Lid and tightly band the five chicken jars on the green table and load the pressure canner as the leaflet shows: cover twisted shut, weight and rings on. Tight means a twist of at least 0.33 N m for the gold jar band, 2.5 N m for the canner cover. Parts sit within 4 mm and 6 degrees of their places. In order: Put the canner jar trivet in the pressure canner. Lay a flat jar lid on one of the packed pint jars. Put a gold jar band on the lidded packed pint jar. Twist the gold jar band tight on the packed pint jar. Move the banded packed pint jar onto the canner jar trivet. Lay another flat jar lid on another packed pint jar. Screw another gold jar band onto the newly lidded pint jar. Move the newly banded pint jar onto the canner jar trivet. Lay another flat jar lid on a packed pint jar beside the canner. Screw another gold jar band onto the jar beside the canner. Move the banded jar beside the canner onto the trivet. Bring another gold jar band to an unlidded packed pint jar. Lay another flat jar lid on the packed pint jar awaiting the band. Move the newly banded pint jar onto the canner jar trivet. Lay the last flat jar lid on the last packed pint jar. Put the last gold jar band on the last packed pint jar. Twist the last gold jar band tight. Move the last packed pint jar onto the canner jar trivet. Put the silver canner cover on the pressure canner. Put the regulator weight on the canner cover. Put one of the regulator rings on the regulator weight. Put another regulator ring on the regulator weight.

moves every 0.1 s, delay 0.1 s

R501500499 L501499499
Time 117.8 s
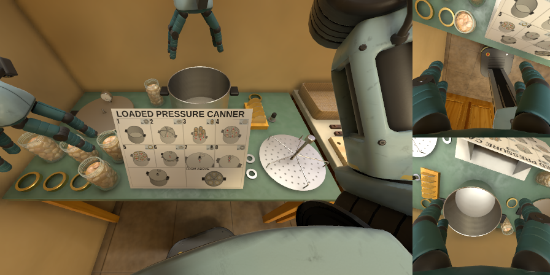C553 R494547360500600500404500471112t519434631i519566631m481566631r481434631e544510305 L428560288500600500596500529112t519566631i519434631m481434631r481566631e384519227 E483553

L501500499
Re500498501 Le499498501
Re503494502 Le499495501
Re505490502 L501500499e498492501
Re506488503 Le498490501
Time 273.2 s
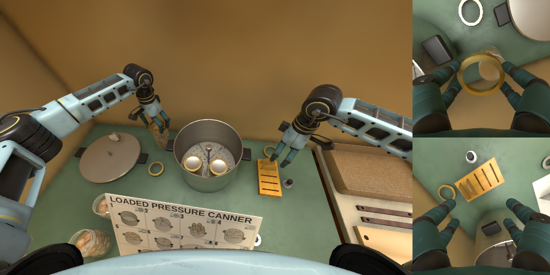C553 R568615318500600500438500422076t518454631i519546631m481546631r481454631e621560262 L447625362500600499406500533060t519538630i519462631m481461631r481538631e409566295 E500553

L492513518502472500500
L495507509502485500500
L498503503501493500500
hold
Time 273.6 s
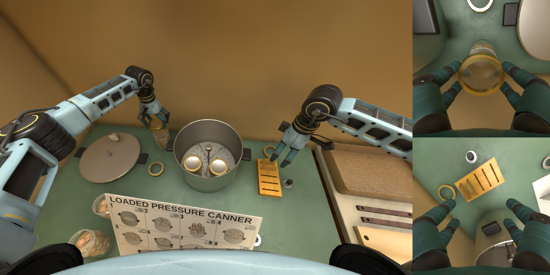C553 R568615318500600500438500422076t518454631i519546631m481546631r481454631e621560262 L445628365500600500401500515060t519538630i519462631m481461631r481538631e412567296 E500553

hold
hold
L500504499
L499510500
L499517500
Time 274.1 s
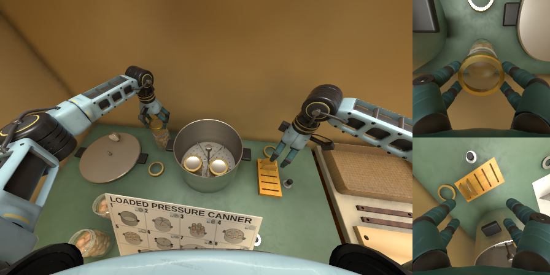C553 R568615318500600500438500422076t518454631i519546631m481546631r481454631e621560262 L445630366500600500401500515060t519538630i519462631m481461631r481538631e413567296 E500553

L500522499
L500521499
L499518498
L499513499
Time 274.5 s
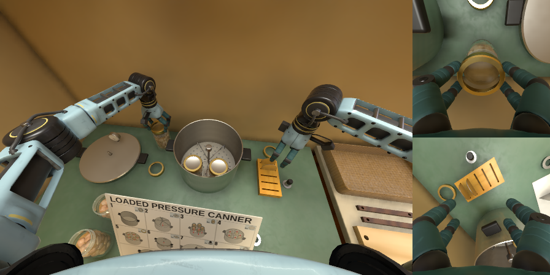C553 R568615318500600500438500422076t518454631i519546631m481546631r481454631e621560262 L445636366500600500401500515060t519538630i519462631m481461631r481538631e414570296 E500553

L499508499
L500507499
hold
L499506499
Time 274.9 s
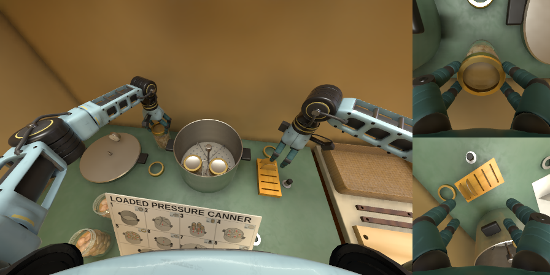C552 R568615318500600500438500422076t518454631i519546631m481546631r481454631e621561263 L445638367499600500401499515060t519538630i519462631m481462631r481538631e415571297 E500553

hold
Lt500482498i501529493m501530493r501472493
Li501529494m501529494r501472494
L499504499i501529494m501529494r501472494
L499502499i501529494m501530493r501472494
L499500499
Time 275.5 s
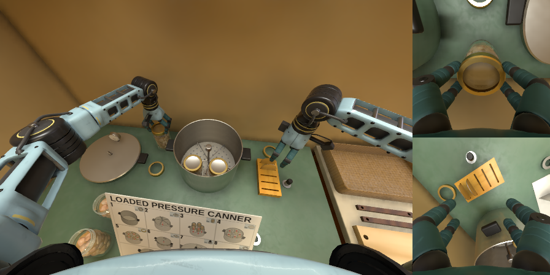C552 R568615318500600500438500422076t518454631i519546631m481546631r481454631e621561263 L445638367499600500401499515060t519538630i519462631m481462631r481538631e415570297 E500553

L498497499
L498498499i501529493m501530493r501472494
L498501499i501529493m501530493r501472494
L499504498t499482498i501529493m501530493r501471494
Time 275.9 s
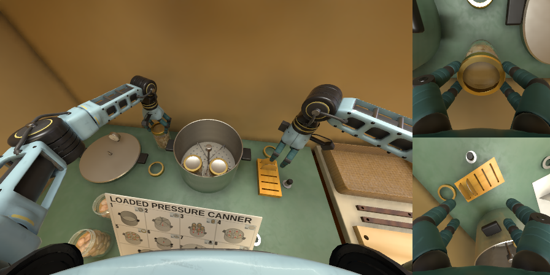C553 R568615318500600500438500422076t518454631i519546631m481546631r481454631e621560262 L445637366499600500401500515060t519538630i519462631m481462631r481538631e415570296 E500553

L499505498i501529493m501530493r501471494
L499505499i501529493m501530493r501471494
Li501530493m501531493r501471494
Li501530494m501531493r501471494
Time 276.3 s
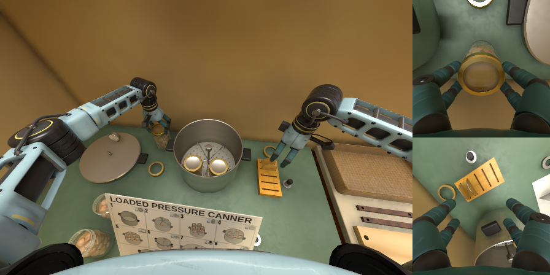C553 R568615318500600500438500422076t518454631i519546631m481546631r481454631e621560263 L445639366500600500401500515060t519538630i519462631m481462631r481538631e415571297 E500553

Li501530494m501531493r501471494
Li501530493m501531493r501471494
Li501530493m501531493r501471494
L499501499500502500500i501530493m501531493r501471494
L499502499500511500500i501530493m501531493r501471494
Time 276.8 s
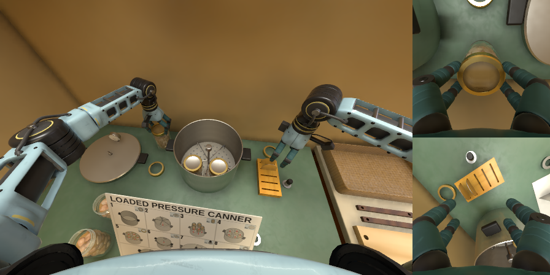C553 R568615318500600500438500422076t518454631i519546631m481546631r481454631e621560263 L445639366500600500401500515060t519538630i519462631m481462631r481538631e415571297 E500553

L500503499500523500500i501530493m501531493r501471494
L500504499500540501500i501530493m501531493r501471494
L500504499500554501500i501530493m501531493r501471494
L500504499500563501500i501530493m501530493r501471493
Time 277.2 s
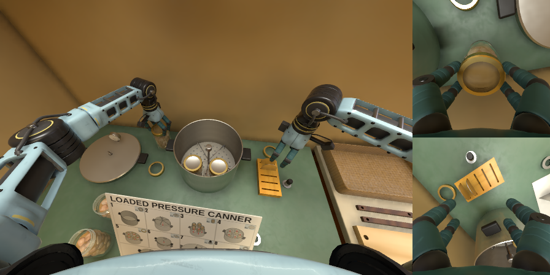C553 R568615318500600500438500422076t518454631i519546631m481546631r481454631e621560263 L445639366500600500415500553060t519538630i519462631m481462631r481538631e415571297 E500553

L499504499500566500500i501529494m501530493r501471494
L499504498500567500500i501529494m501530493r501471494
L499504498500567500500i501529494m501530493r501471494
L499503498500568501500i501529493m501530493r501471493
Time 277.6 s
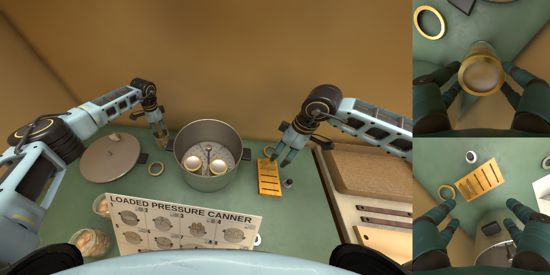C553 R568615318500600500438500422076t518454631i519546631m481546631r481454631e621560263 L445639366500600500477500597060t519538630i519462631m481462631r481538631e414570297 E500553

L499503498500568501500i501529493m501530493r501471493
L499504498501567500500i501529494m501530493r501471494
L499504498500567500500i502529494m501530493r502471494
L499504498500567500500i502529494m502530493r502471494
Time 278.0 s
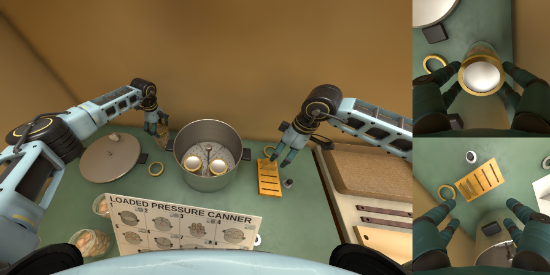C553 R568615318500600500438500422076t518454631i519546631m481546631r481454631e621560263 L444639366500600500562500578060t519539630i519462631m481462631r481538631e414569297 E500553

L499504498500568500500i502529494m502530493r502471494
L498504498500567500500i502529494m502530493r502471494
L498504498500567500500i502529494m502530493r502471494
L498504499500567500500i502529494m502530493r502471494
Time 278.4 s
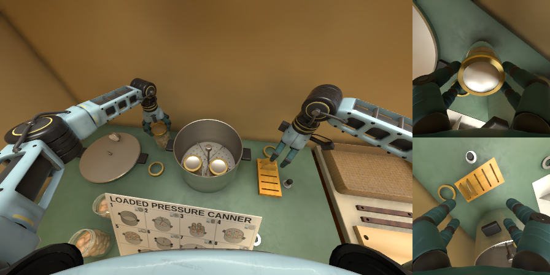C553 R568615318500600500438500422076t518454631i519546631m481546631r481454631e621560263 L444639366500600500598500520060t519539630i519462631m481462631r481538631e414569297 E500553

L498504499500568500500i502529494m502529493r502471494
L498504499500568500500i502529494m502529493r502471494
L498504499500567500500i502529494m502530493r502471494
L498503499500567500500i502529494m502529493r502471494
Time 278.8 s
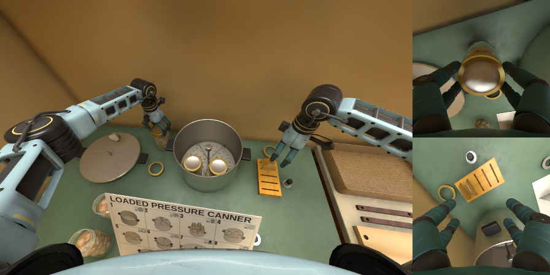C553 R568615318500600500438500422076t518454631i519546631m481546631r481454631e621560263 L444640366500600500576500435060t519539630i519462631m481462631r481538631e414568297 E500553

L498503499500567500500i502529494m502529493r502471494
L498504499500567500500i502529494m502529493r502471494
L498504499500565500500i502529494m502529493r502471494
L498503499500556501500i502529494m502529493r502471494
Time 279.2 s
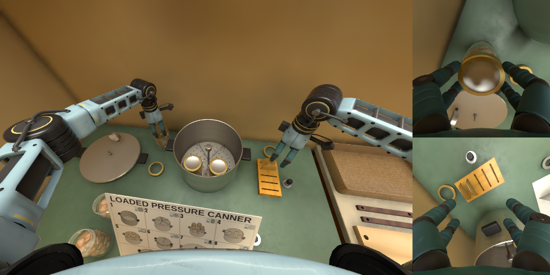C553 R568615318500600500438500422076t518454631i519546631m481546631r481454631e621560263 L444640366500600500518500402060t519539630i519462631m481462631r481538631e414568297 E500553

L498502500500543501500t500486499i501522496m501523496r501478496
L498502500500526500500t500495500i500508500m500508500r500492500
L498502499500513500500t500501500i500499500m500499500r500501500
L498502499t500503500i500497500m500497500r500503500
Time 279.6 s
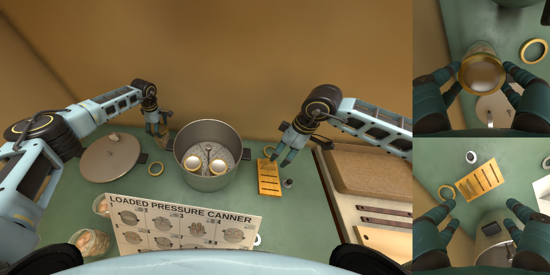C553 R568615318500600500438500422076t518454631i519546631m481546631r481454631e621560263 L444640366500600500479500402062t519540631i519461631m481461631r481540631e414568298 E500553

Lt500505500i500495500m500495500r500504500
Lt500506500i500493500m500493500r500506500
Lm500495500
Lt500502500i500497500r500503500
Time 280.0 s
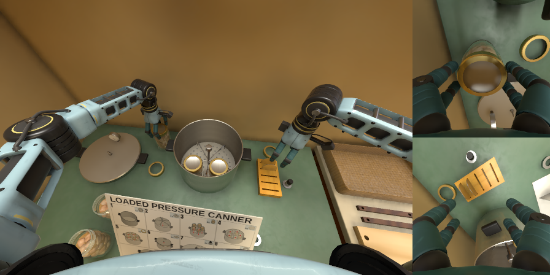C553 R568615318500600500438500422076t518454631i519546631m481546631r481454631e621560262 L444640366500600500478500403076t519546631i519454631m481455631r481545631e415568297 E500553

hold
Lt500499500
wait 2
L500498498500489500500
L501497497500477500500
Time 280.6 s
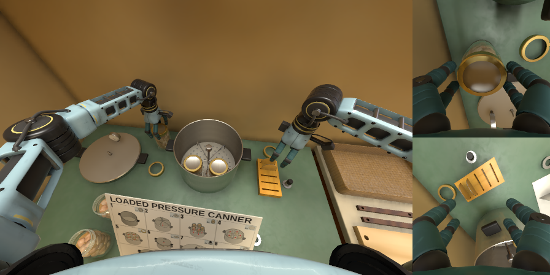C553 R568615318500600500438500422076t518454631i519546631m481546631r481454631e621560262 L444640366500600500480500402075t519546631i519454631m481454631r481546631e414568297 E500553

L501497498500460500500
L500498498500448499500
L500499499500439499500
L500500499500436500500
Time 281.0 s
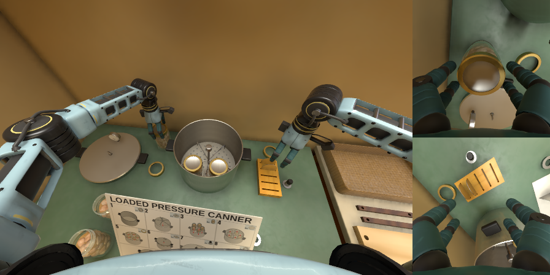C553 R568615318500600500438500422076t518454631i519546631m481546631r481454631e621560262 L445640366500600500535500406075t519546631i519454631m481454631r481546631e414568297 E500553

L500500499500435500500
L499500498501435500500
L499499498501435500500
L499499498501435500500
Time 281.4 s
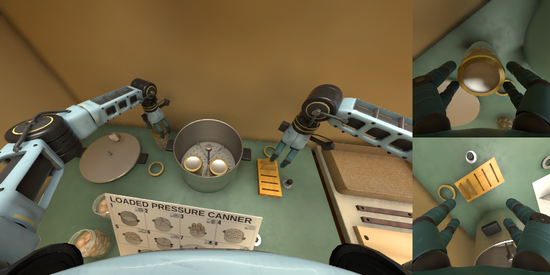C553 R568615318500600500438500422076t518454631i519546631m481546631r481454631e621560262 L444640366500600500587500450075t519546631i519454631m481454631r481546631e414569297 E500553

L500499499500435500500
L500499499500435500500
L500500499500435500500
L500500498500435500500
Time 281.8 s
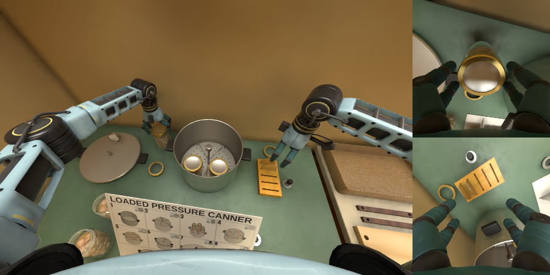C553 R568615318500600500438500422076t518454631i519546631m481546631r481454631e621560262 L445640366500600500597500525075t519546631i519454631m481454631r481546631e414569297 E500553

L500500498500435500500
L499499499501434500500
L499499499501434500500
L499499499501435500500
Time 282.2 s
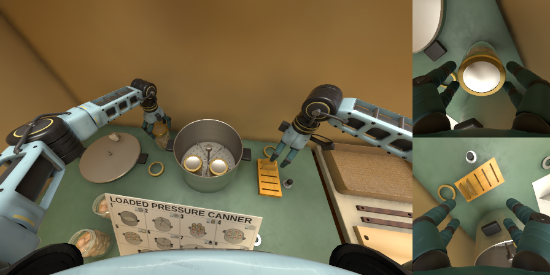C553 R568615318500600500438500422076t518454631i519546631m481546631r481454631e621560262 L444640366500600500541500591075t519546631i519454631m481454631r481546631e414570296 E500553

L500499499500435499500
L500499499500435499500
L500500498500435500500
L500500498500437500500t500498500i500501500m500501500r500499500
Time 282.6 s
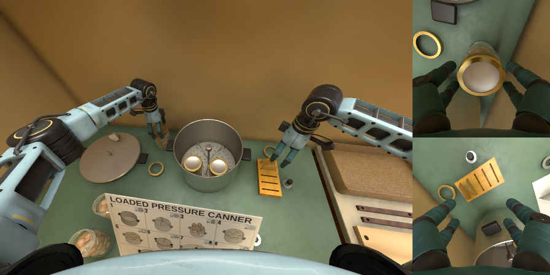C553 R568615318500600500438500422076t518454631i519546631m481546631r481454631e621560262 L445640366500600500465500594075t519546631i519454631m481454631r481546631e414571296 E500553

L500500498500446500500i500502500r500498500
L500499499500459500500t500493500i500506500m500506500r500494500
L499499499500475500500i500512500m500512500r500488500
Lt500494500
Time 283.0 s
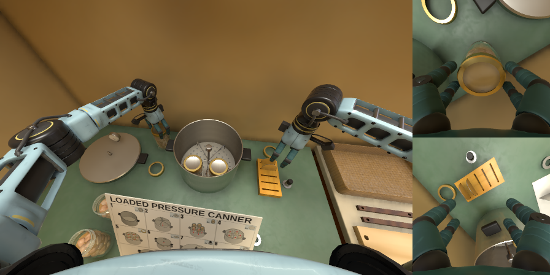C553 R568615318500600500438500422076t518454631i519546631m481546631r481454631e621560262 L445640366499600500422499562065t519540631i519459631m481459631r481541631e415572296 E500553

Lt500499500i500501500m500501500r500499500
Lt500490500i500513499m500514499r500486499
Lt500480497i500528494m500529494r500471494
Lt500473494i500540488m500541488r500460488
hold
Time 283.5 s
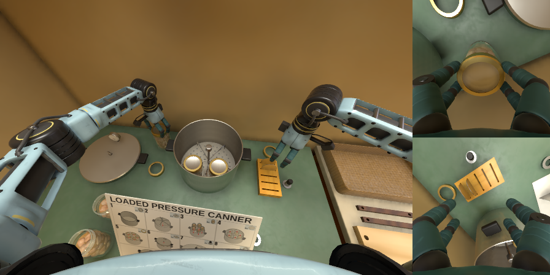C553 R568615318500600500438500422076t518454631i519546631m481546631r481454631e621560262 L444640366500600500420500560059t520537630i519462631m481461631r481537631e415572296 E500553

hold
hold
Lm500539488r500463489
L500499498
Lt499476495i500538489m500538489
hold
L500499498
Lt499477495r500464490
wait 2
L500500498500510500500
L500502498500523500500
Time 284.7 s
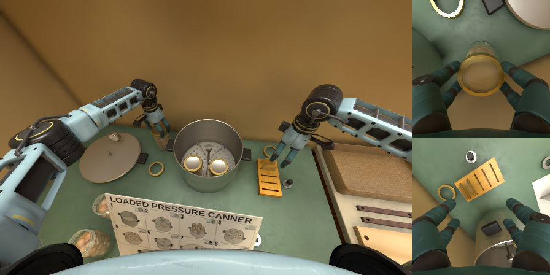C553 R568615318500600500438500422076t518454631i519546631m481546631r481454631e621560262 L445640365500600500420500561059t519537630i519462631m481461631r481537631e414572296 E500553

L500503498500540500500
L500503498500553500500
L500503498500561500500
L500503498500564500500
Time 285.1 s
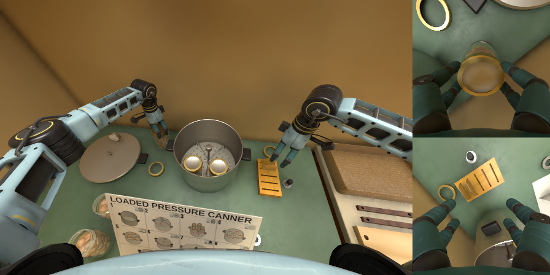C553 R568615318500600500438500422076t518454631i519546631m481546631r481454631e621560262 L445640366500600500466500594059t519537630i519462631m481461631r481538631e414571296 E500553

L500503498500565500500
L500503498500566501500
L499503498500566501500
L499503498500566500500
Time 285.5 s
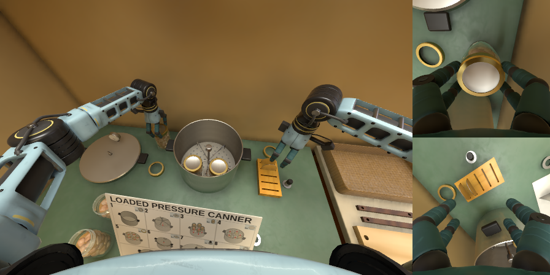C553 R568615318500600500438500422076t518454631i519546631m481546631r481454631e621560262 L445640366500600500533500594059t519537630i519462631m481461631r481538631e414570297 E500553

L499503498500566500500
L499504498500566500500
L499506498500566501500
L499507498500566501500
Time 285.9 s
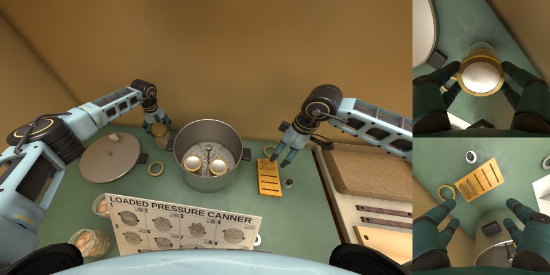C553 R568615318500600500438500422076t518454631i519546631m481546631r481454631e621560263 L445640366500600500590500543059t519537630i519462631m481461631r481537631e414570297 E500553

L499509498500566500500
L498510498499566500500
L498511498499566501500
L498511498500566501500
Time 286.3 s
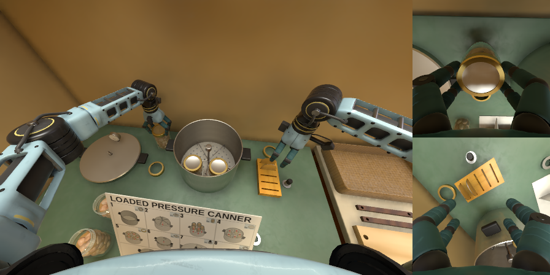C552 R568615318500600500438500422076t518454631i519546631m481546631r481454631e621561263 L445641366500600500594500467059t519537630i519462631m481461631r481537631e415570298 E500553

L498511498500566501500
L498511499500566500500i500537490m500537490
L498511499499566501500
L498510499499564501500
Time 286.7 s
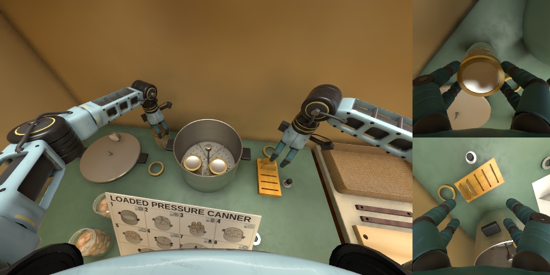C552 R568615319500600500438500422076t518454631i519546631m481546631r481454631e621561264 L445641367500600501535500406059t519537630i519462631m481461631r481537631e415569298 E500553

L497510499500555501500
L497510499500543500500
L497510499500526500500
hold
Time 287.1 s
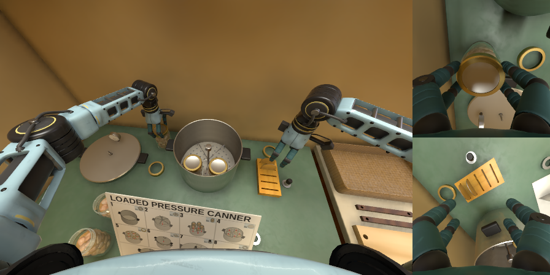C552 R568615319500600500438500422076t518454631i519546631m481546631r481454631e621561264 L445641367500600500482500402059t519537630i519462631m481461631r481537631e415569298 E500553

hold
hold
L497510499500502500500
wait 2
R501504506500505500500 L498506499
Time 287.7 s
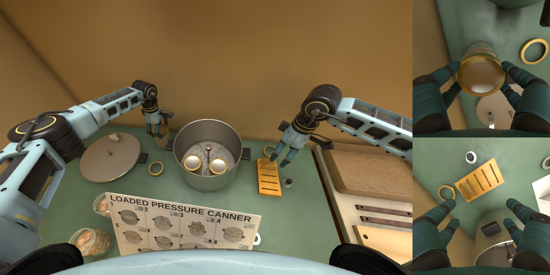C552 R568615319500600500438500422076t518454631i519546631m481546631r481454631e621561264 L445641367500600500479500402059t519537630i519462631m481461631r481537631e415569298 E500553

R504510513500511500500 L498501499
R510521524500522500500 L498493499
R515531533500531500500 L498484498
R520541539500536499500 L501472497
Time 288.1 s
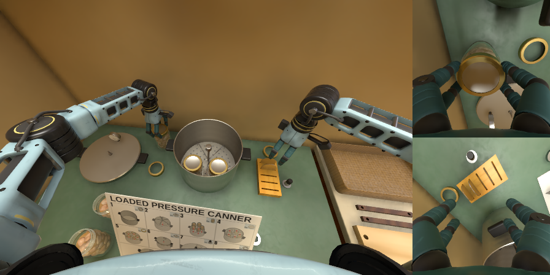C553 R571620323500600499426499433076t518454631i519546631m481546631r481454631e620563265 L445640366500600500479500402059t519537630i519462631m481461631r481537631e414568297 E500553

R522548540501537499500 L505460495501502500500
R523553540502533499500 L510446492
R522555540502526499500 L514436490500503500500
R520554538502517499500 L517427489499503500500
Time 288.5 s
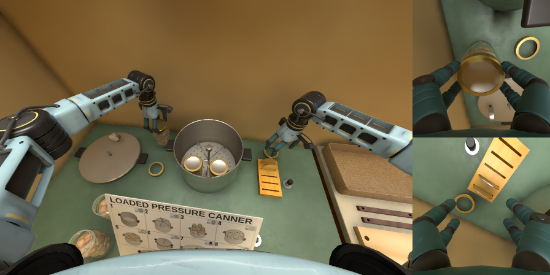C553 R578637338500600499405499469076t518454631i519546631m481546631r481454631e614570272 L447627364500600501477501403059t519537630i519462631m481461631r481537631e410561296 E500553

R518550534502509499500 L520424488499504500500
R514539526502504499500 L525425485499504500500
R510527517 L532430480500505500500
R506515508 L542441474500507500500e514474506
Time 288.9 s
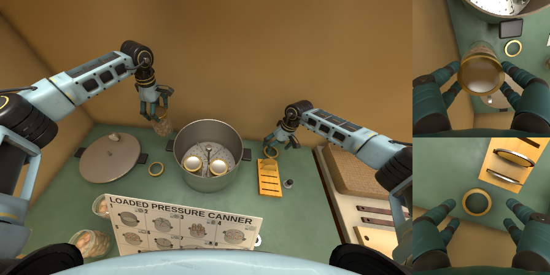C553 R585654349500600499402500480076t518454631i519546631m481546631r481454631e605576279 L456599359500600500471500404059t519537630i519462631m481461631r481537631e411552296 E500553

L551454469500509500500e518480507
L558470466499510500500e524485509
R500500499 L559483466499511500500
L549492472499509500500
